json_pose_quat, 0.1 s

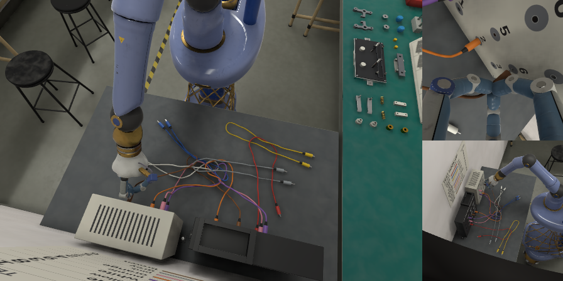R 641 -72 108, 56 2 -83, 43 -86 27, 0, tips 0 -7 133, 5 4 131, -8 6 134. Base. Camera 727 165 809, -39 -7 -92, -22 98 2
{"arm": {"position": [0.641, -0.072, 0.108], "rotation": [0.069, 0.922, 0.255, 0.282], "gripper": 0.000, "thumb": [0.000, -0.007, 0.133], "index": [0.005, 0.004, 0.131], "middle": [-0.008, 0.006, 0.134]}, "base": [0.000, 0.000, 0.000]}

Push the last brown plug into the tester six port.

{"arm": {"position": [0.643, -0.071, 0.107], "rotation": [0.068, 0.921, 0.254, 0.288], "gripper": 0.006, "thumb": [0.000, 0.009, 0.120], "index": [-0.010, -0.006, 0.117], "middle": [0.011, -0.007, 0.115]}}
